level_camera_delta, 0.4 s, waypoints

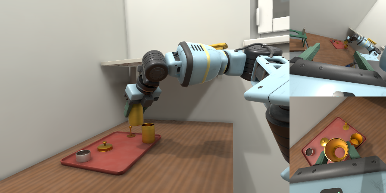R -45 127 682, -37 74 57, 84 1 54, 53. L 31 -19 -14, -43 7 90, 85 -30 43, 110. Base. Camera 270, -1 11 99, 100 6 0

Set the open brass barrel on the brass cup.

R518501536500506500487 L500500500
